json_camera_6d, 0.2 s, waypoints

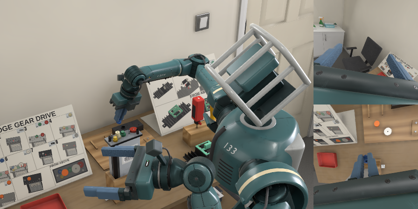R -147 50 1696, -32 73 60, 74 -20 64, 11. L -119 137 908, -97 0 23, 19 -56 80, 110. Base. Camera 1184, 0 -86 -52
{"right": {"position": [-0.147, 0.050, 1.696], "rotation": [-0.587, -0.653, 0.479, 0.742, -0.196, 0.641], "gripper": 0.011}, "left": {"position": [-0.119, 0.137, 0.908], "rotation": [-0.127, -0.827, -0.548, 0.190, -0.563, 0.804], "gripper": 0.110}, "base": [0.000, 0.000, 0.000]}

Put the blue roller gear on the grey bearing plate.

{"right": {"position": [-0.155, 0.051, 1.642], "rotation": [-0.621, -0.560, 0.549, 0.752, -0.227, 0.619], "gripper": 0.000}, "left": {"position": [-0.119, 0.137, 0.907], "rotation": [-0.126, -0.827, -0.549, 0.191, -0.563, 0.804], "gripper": 0.110}, "base": [0.000, 0.000, 0.000]}
